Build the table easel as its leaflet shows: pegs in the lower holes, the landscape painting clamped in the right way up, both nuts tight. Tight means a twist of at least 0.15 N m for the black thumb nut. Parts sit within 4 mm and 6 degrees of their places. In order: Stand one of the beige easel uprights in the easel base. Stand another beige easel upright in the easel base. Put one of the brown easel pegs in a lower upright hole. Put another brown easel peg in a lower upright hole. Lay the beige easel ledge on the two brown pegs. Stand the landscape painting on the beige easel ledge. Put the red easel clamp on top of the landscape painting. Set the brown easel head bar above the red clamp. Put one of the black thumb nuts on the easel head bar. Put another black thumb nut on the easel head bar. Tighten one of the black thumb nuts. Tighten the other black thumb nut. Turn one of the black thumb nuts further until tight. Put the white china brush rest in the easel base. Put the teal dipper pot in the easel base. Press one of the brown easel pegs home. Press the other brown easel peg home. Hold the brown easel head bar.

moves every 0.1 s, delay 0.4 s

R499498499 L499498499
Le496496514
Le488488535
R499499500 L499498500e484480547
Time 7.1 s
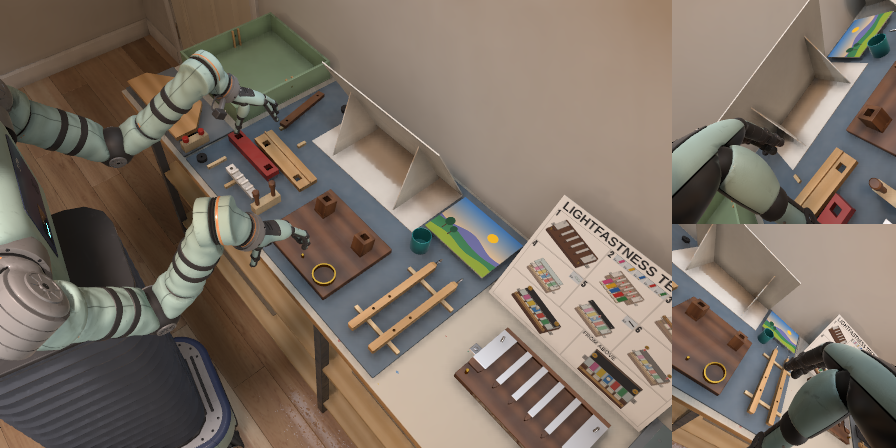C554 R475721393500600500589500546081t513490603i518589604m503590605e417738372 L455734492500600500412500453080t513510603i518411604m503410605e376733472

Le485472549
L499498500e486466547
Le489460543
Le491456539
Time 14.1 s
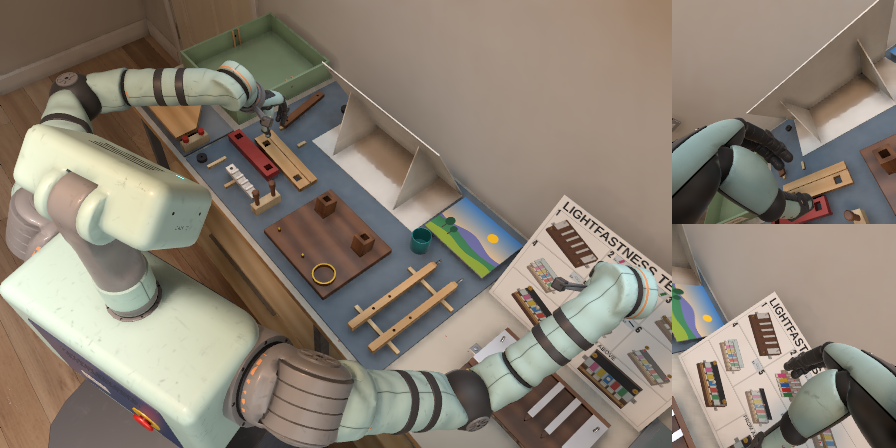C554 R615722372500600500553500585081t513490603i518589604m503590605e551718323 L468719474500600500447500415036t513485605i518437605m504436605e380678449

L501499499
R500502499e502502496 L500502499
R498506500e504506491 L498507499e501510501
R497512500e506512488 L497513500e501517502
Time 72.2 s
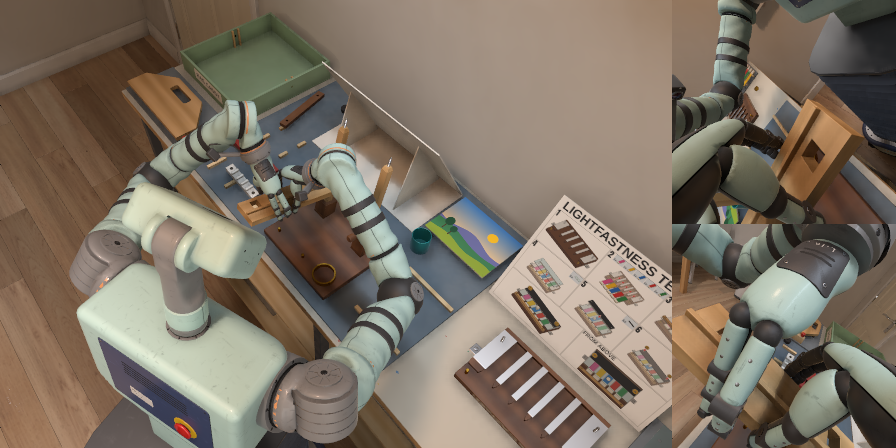C554 R474747447474596487438494579054t512504606i517570605m503571605e534745382 L467743441502600510439494579080t513506605i518411604m503412606e399743456

L463489519499481499500e459498498
L452494521498477499500t500501500e448500493
R499496500500501499500 L448496522498475499500e444501487
R499485503498509498500 L447496523499474500500e445500483
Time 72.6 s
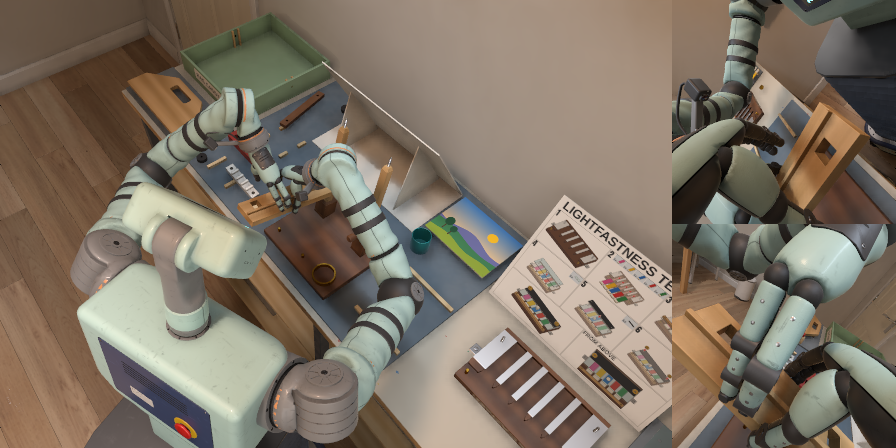C554 R474747447474596487438494579054t512504606i517570605m503571605e534745382 L465736445502600509434494575080t513508604i518412604m504412605e394738457

R501474507496519497500 L449496522499475500500e450499480
R512467512495525496500 L456497519499478500500e460499480
R524463517495527495500 L463497516499482501500e470499483
R528463519494528495500 L475497510499487501500
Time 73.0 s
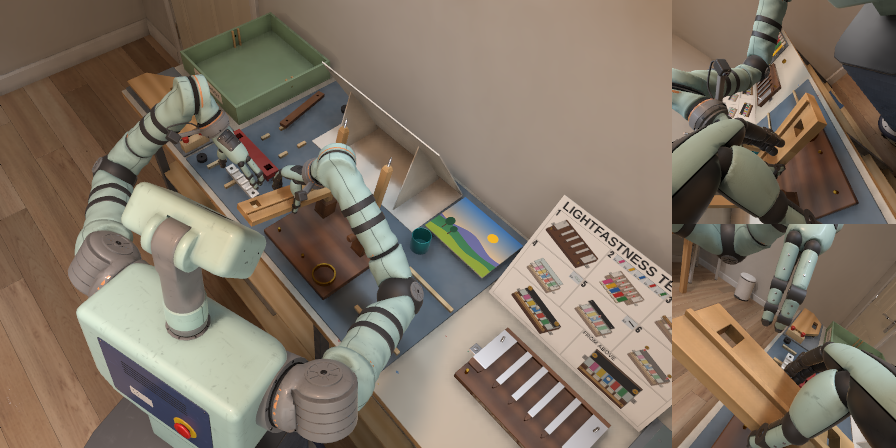C554 R474745448475596487443496582054t512504606i517570605m503571605e534742383 L440734457501600507409497542080t512509604i518412605m504412605e369738452

R528464519494528494500 L485498506500492501500
R529463519495528494500e491455507 L493499502
R528462519495529494500e484457507 L498499499500499500500
R528463518495529494500e479455507
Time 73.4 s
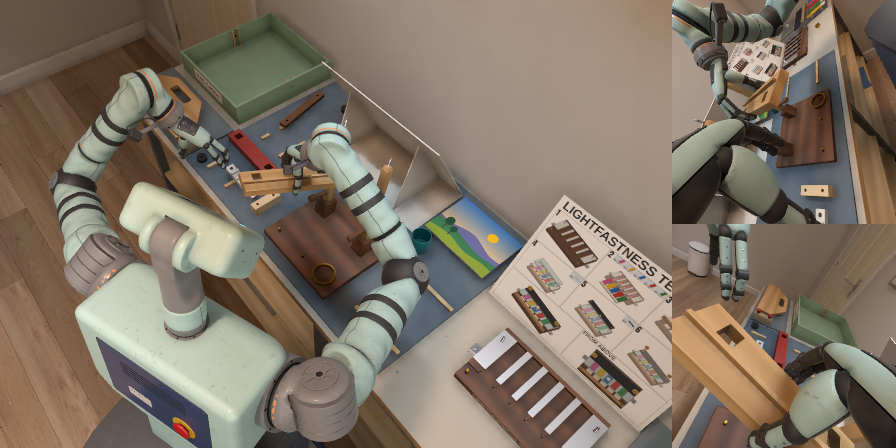C554 R480732454476596488475506597054t512504606i517570605m503571605e536724387 L425733464500600506402499518080t512509604i518412605m504412605e355738444

R528466517495528494500
R531474512495528494500
R534485505495528494500
R537499497495527494500
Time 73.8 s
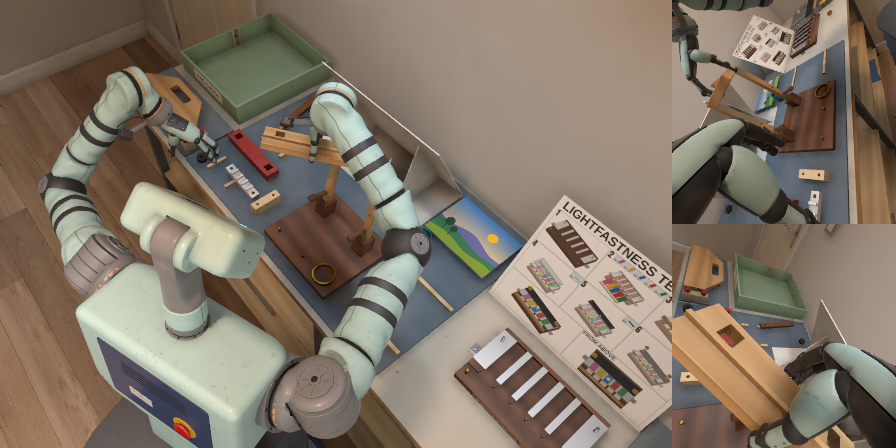C554 R493717463479597488519516597054t512504606i517570605m503571605e530704389 L422733465499600506401499513080t512509604i518412605m504412605e353738443

R536509492495524495500
R528510492496518496500
R518507494498511497500
R508503496499505498500
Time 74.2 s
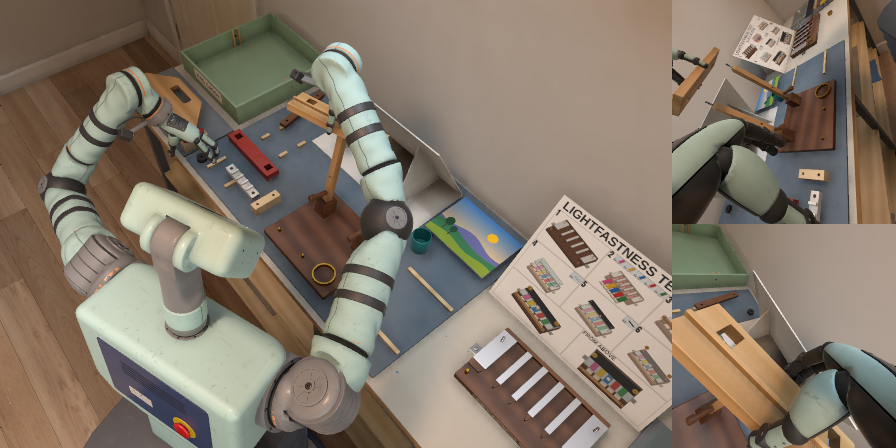C554 R507708468482598488559521578054t512504606i517570605m503571605e522692390 L422733465499600506401498513080t512509604i518412605m504412605e353738443

hold
hold
R500499497500500500500
hold
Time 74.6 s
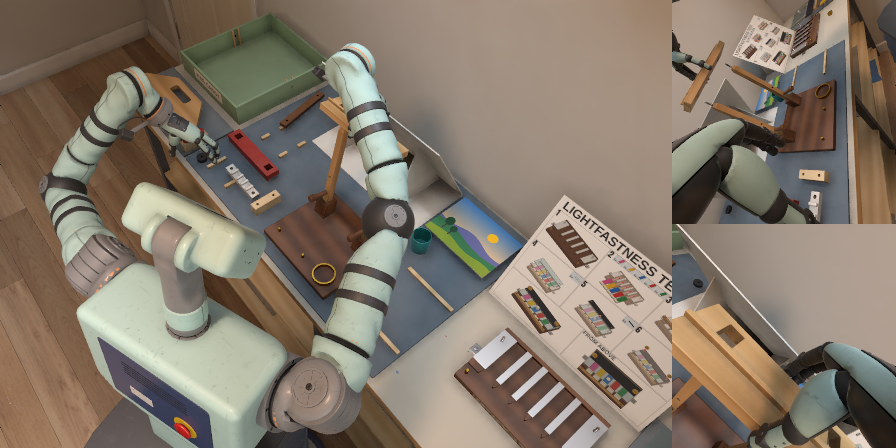C554 R518712466484598487576521561054t512504606i517570605m503571605e524693390 L422733465499600506401498513080t512509604i518412605m504412605e353738443

hold
R500498497
R501500497501500501500t501542491i501471493m501487498
R503504497502499502500
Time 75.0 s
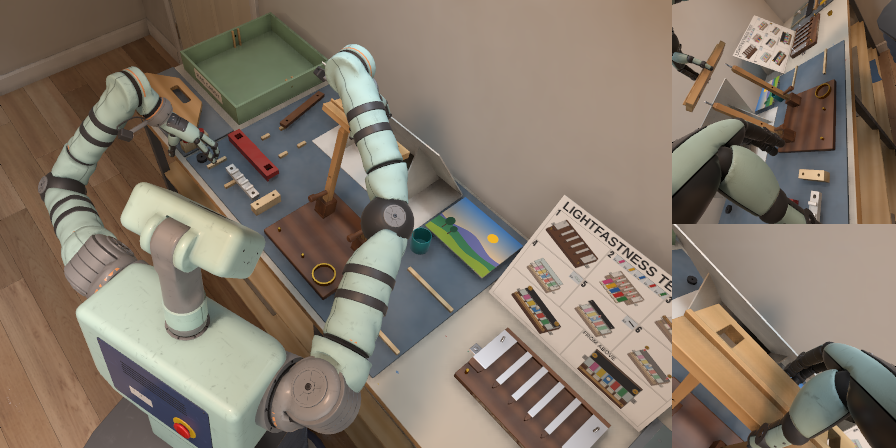C554 R518713466484598487577521561054t512504606i517570605m503571605e524693390 L422733465499600506401498513080t512509604i518412605m504412605e353738443

R503507497502499502500
R502507497501499502500
R500507496t506541492
R498507496
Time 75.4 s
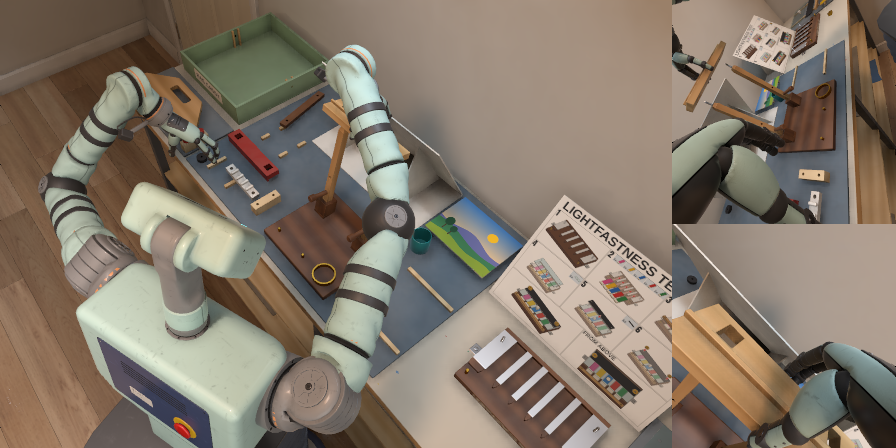C554 R518714466483598488576521561054t510504606i519570605m504571605e526694389 L422733465499600506401498513080t512509604i518412605m504412605e353738443

R498508496
R498510496t507541492m499486497
R498512496
R498513496
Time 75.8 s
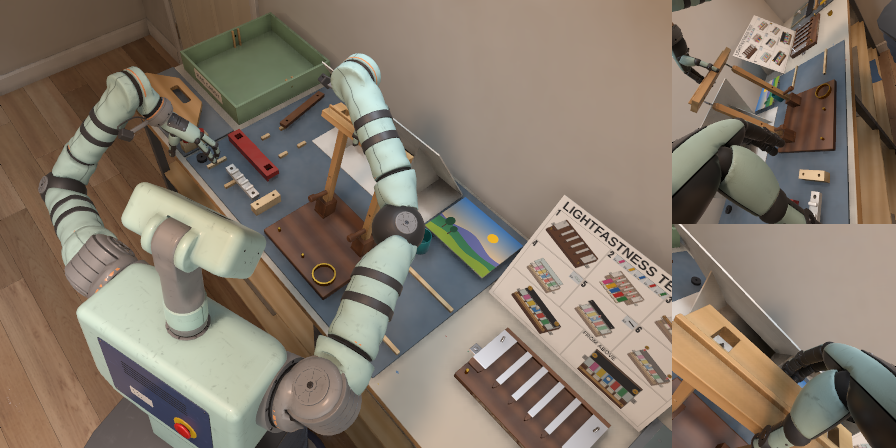C554 R518718466481598489575522562054t509505606i520570605m504571605e529697388 L422733465499600506401498513080t512509604i518412605m504412605e353738443

R497513495
R497517495t506542491i497472493
R497523496
R497520496t505533491
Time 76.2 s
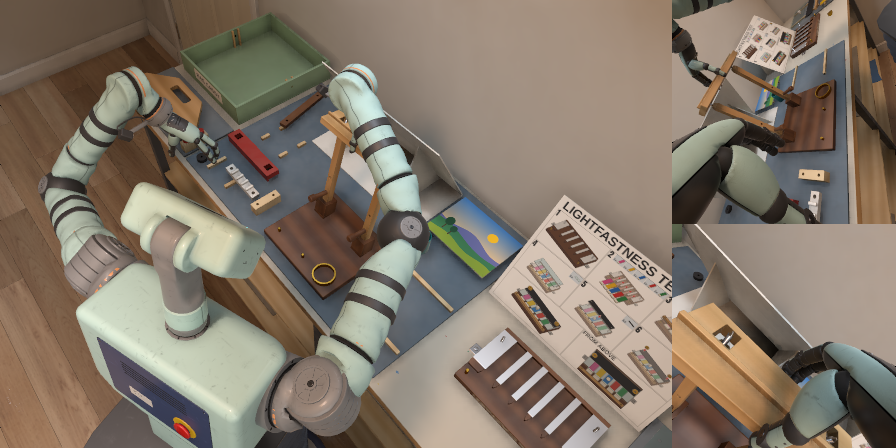C554 R517723465481598489575521562054t512504606i520570605m504571605e532700388 L422733465499600506401498513080t512509604i518412605m504412605e353738443

R496527495t501524495i499481497m500499500
R497532496t499513499i500488500m500504502
R496537496t499503501i500496502m500507502
R494541495t499501501i500498501m500507501
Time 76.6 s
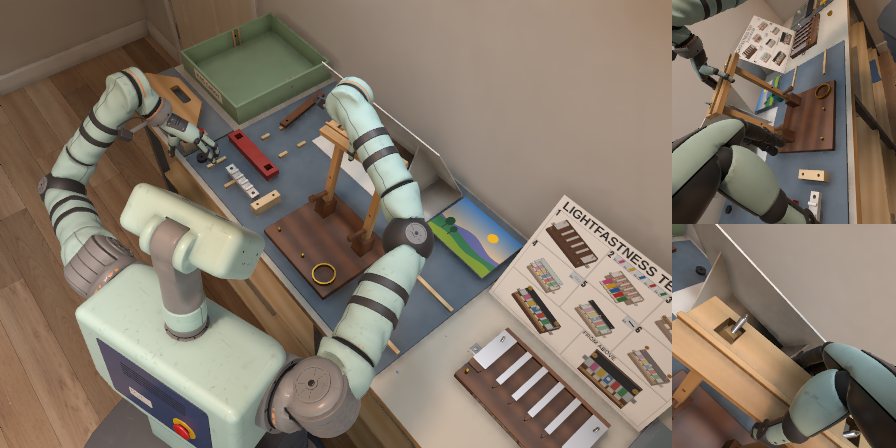C554 R515730463481598489575522562036t514513605i517564603m503558602e534705387 L422733464499600506401499513080t512509604i518412605m504412605e353738443

R494538495t499503501i500498501m500505501
R500499500500500500500t499504501 L500499500
Ri500497500m500502500 L500499499
Ri500496500m500501500
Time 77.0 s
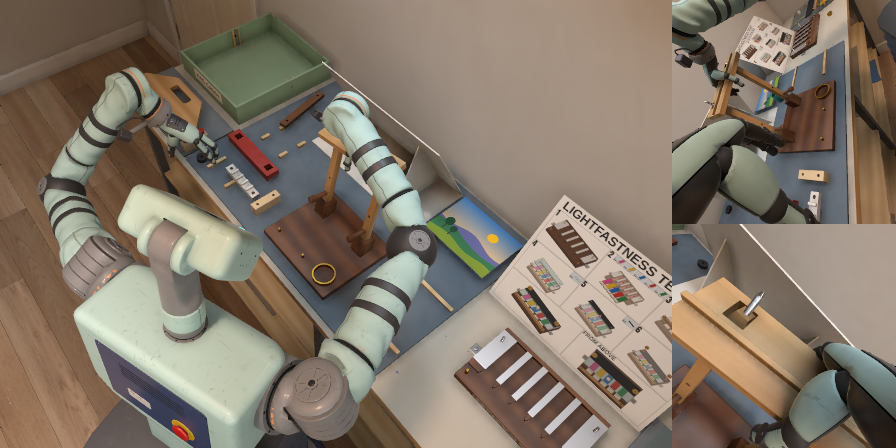C554 R514738462481598490576521562048t514504604i517565604m503563604e536709387 L422733465499600506401498513080t512509604i518412605m504412605e353738444

hold
hold
Rt500508501
R501499499
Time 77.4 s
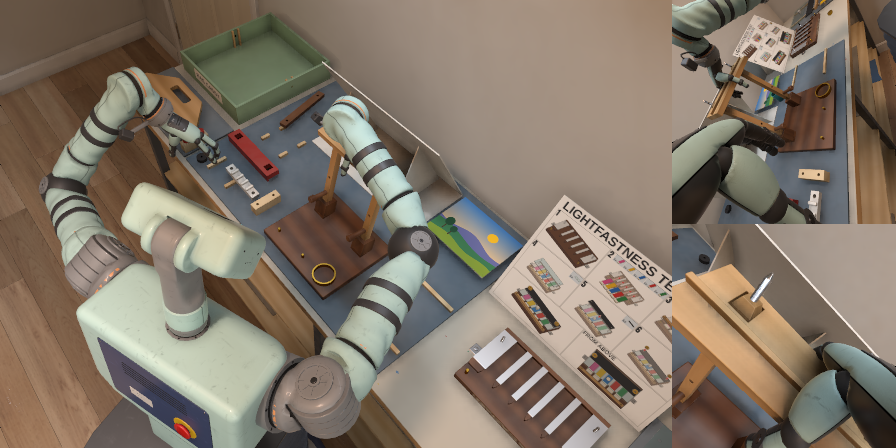C554 R514738463480597489576522561055t514500604i517567605m503567605e536709387 L422734465499600505401498513080t512509604i518412605m504412605e353738443

hold
hold
hold
hold
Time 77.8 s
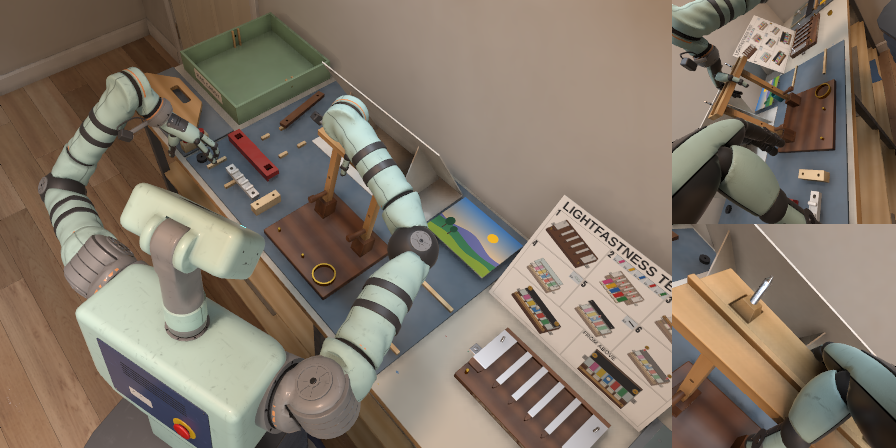C554 R514738463480597489576522561055t514500604i517567605m503568605e536709387 L422733465499600506401498513080t512509604i518412605m504412605e353738443

hold
hold
Rt500507501i500497500
hold
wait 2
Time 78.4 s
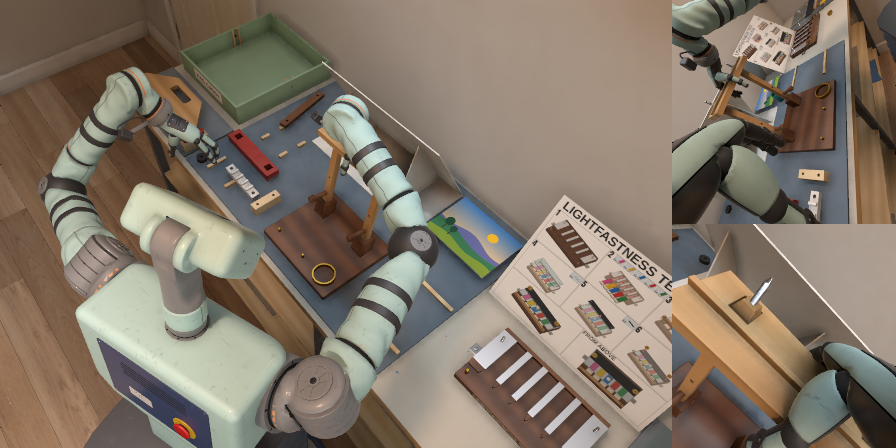C554 R514738463480597489576522561054t514500604i517567605m503568605e536709387 L422733465499600506401498513080t512509604i518412605m504412605e353738443

hold
hold
hold
hold
hold
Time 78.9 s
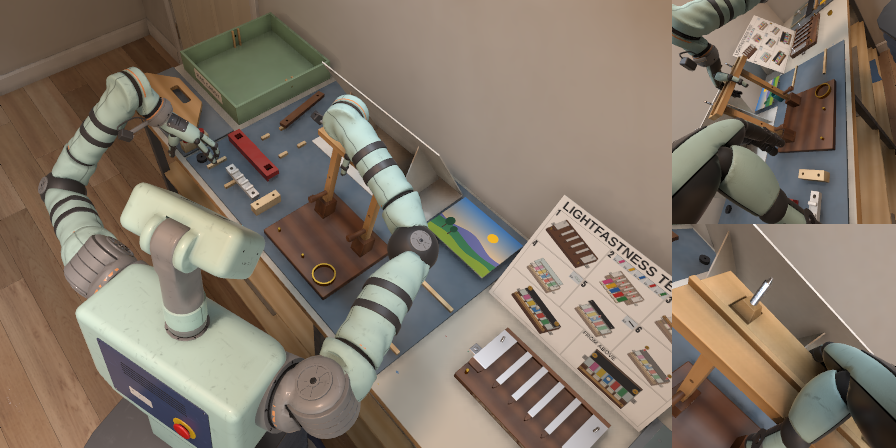C554 R514738463480597489576522561054t514500604i517567605m503568605e536709387 L422733465499600506401498513080t512509604i518412605m504412605e353738443

hold
hold
hold
hold
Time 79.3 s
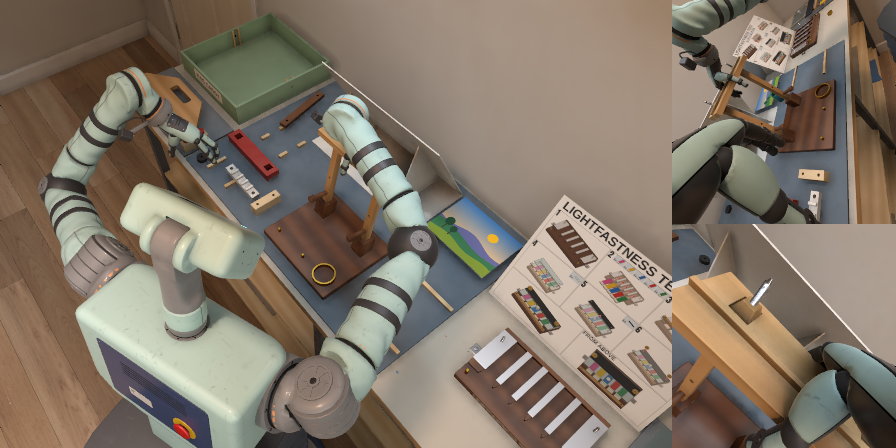C554 R514738463480597489576522561054t514500604i517567605m503568605e536709387 L422733465499600506401498513080t512509604i518412605m504412605e353738443

hold
Rt500506501i500498500
hold
hold
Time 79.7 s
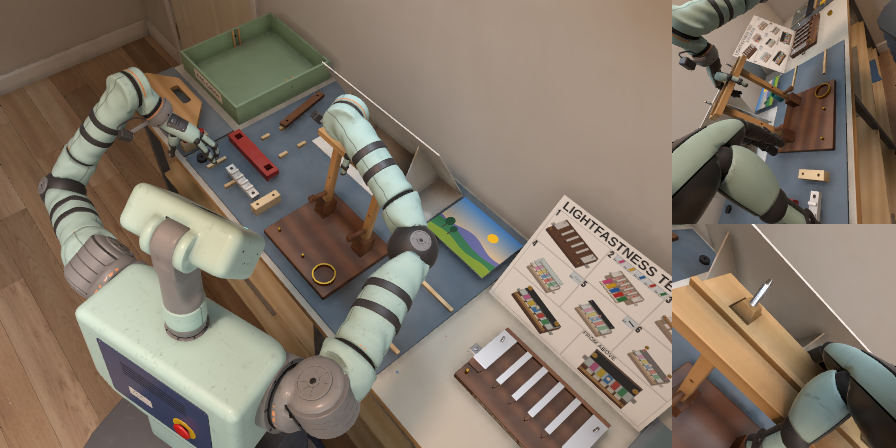C554 R514737463480597489576522561054t514500604i517567605m503568605e536709387 L422733465499600506401498513080t512509604i518412605m504412605e353738443

Rt500507501i500497500
Rt500508501
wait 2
Rt500507501
hold
Rt500506501
Rt500505501i500498500m500501500
hold
Rt500506501i500497500
Rt501509501i500496500m500499500
Rt501511501i500495500m500498500
Rt501512501i500494500
Rt500510501i500495500
Rt500506501i500498500m500501500
Rt500504501
Rt500503501i500500501m500502500
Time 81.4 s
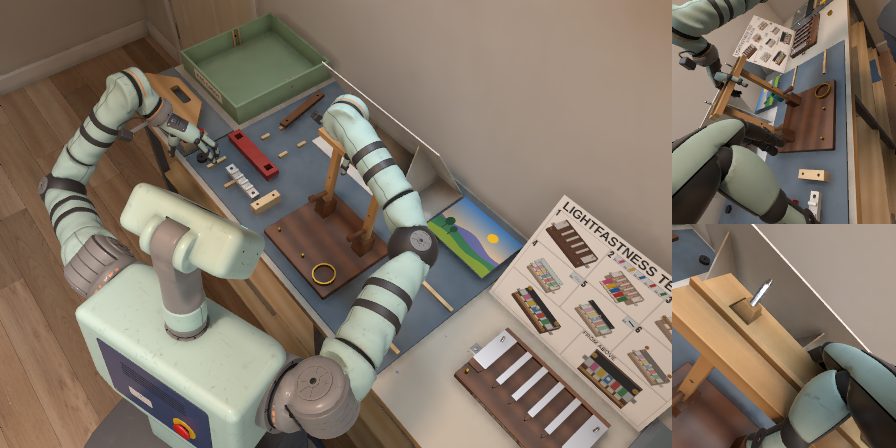C554 R514737463480597489576522561051t514502604i518566605m503567605e536709387 L422733465499600506401498513080t512509604i518412605m504412605e353738443

Rt500502501
Rt500504501i500498500
Rt500510501i500494499m500499500
Rt500518501i500490499m500497500
Rt501524500i500488499m500494499
Rt501519500i500491499m500497499
Rt500512501i499494500m501500500
Rt500506501i499497500m500503500
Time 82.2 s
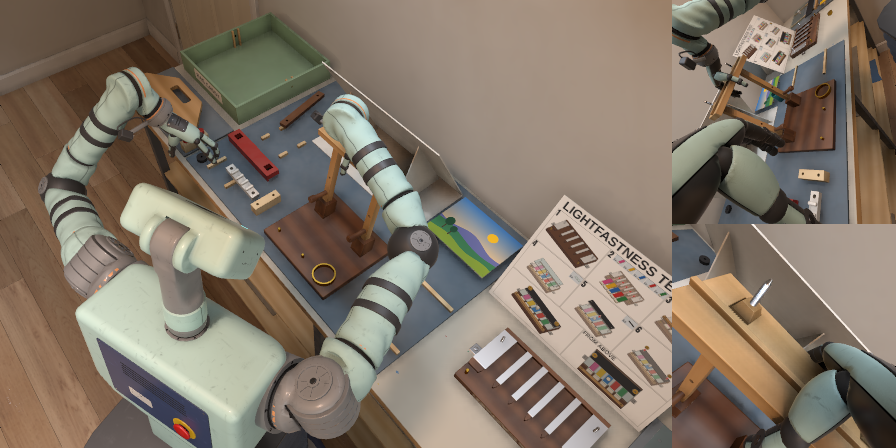C554 R514737463480597489576522561053t514501604i518566605m503567605e536709387 L422733465499600506401498513080t512509604i518412605m504412605e353738443

Rt500503501i500499501m500503501
Rt500502501i500500501m500503501
Rt500502501
Rt500502501i500499500m500502500
Rt500505501
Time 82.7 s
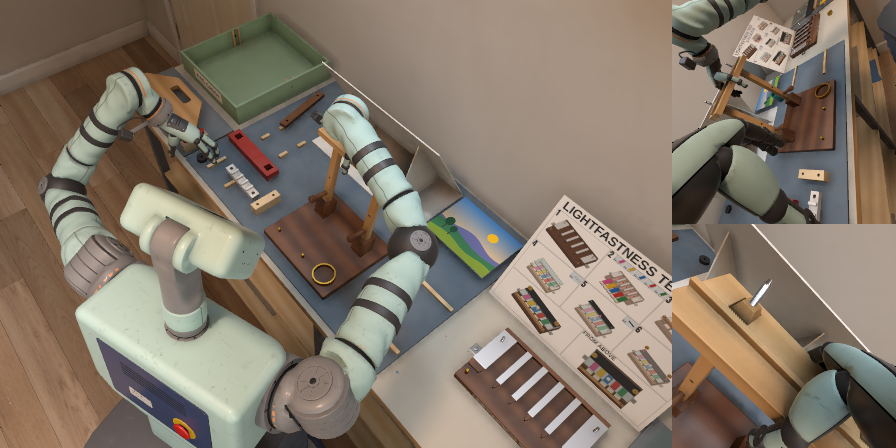C554 R514737463480597489576522561050t514503604i517565605m504566604e536709387 L422733465499600506401498513080t512509604i518412605m504412605e353738443

Rt501510501i500495499m500499499
Rt501518501i500491499m500496499
Rt501523500i500488499m500495499
Rt501518501i500491500m500497500
Rt500512501i500494500m500500501
Rt500506501i500497500m500502501
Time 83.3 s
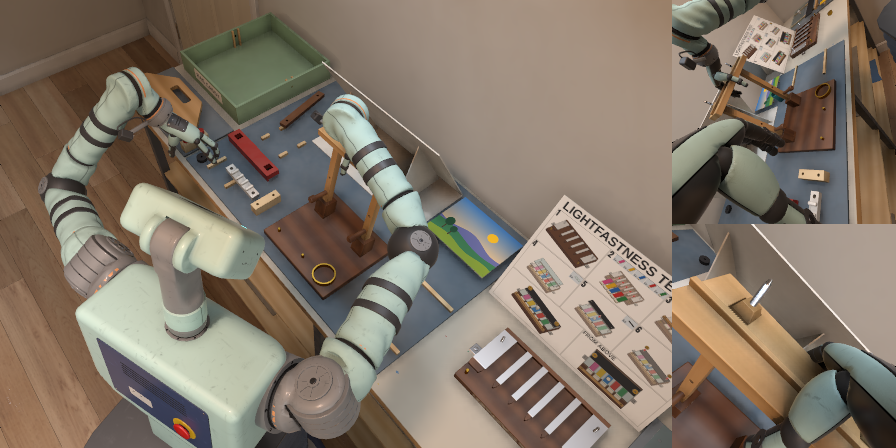C554 R514737463480597489576522561050t514503604i518565604m504566604e536709387 L422733465499600506401498513080t512509604i518412605m504412605e353738443

Rt500504501i500498500m500503500
Rt500503501i500499500m500503500
Rt500502501i499500501
hold
Rt501506501i500497500
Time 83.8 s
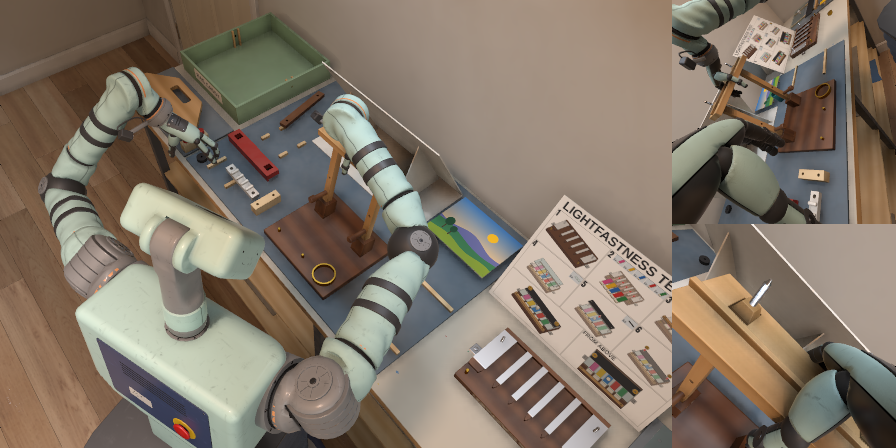C554 R514737463480597489576522561052t514502604i518566605m504567605e536709387 L422733465499600506401498513080t512509604i518412605m504412605e353738443

Rt501513501i500492499m500498500
Rt501521500i500487498m500496499
Rt501524499i500487498m500495499
Rt501516501i500492500m500498500
Rt500509501i500496500m500501500
Rt500504502i500498501m500503501
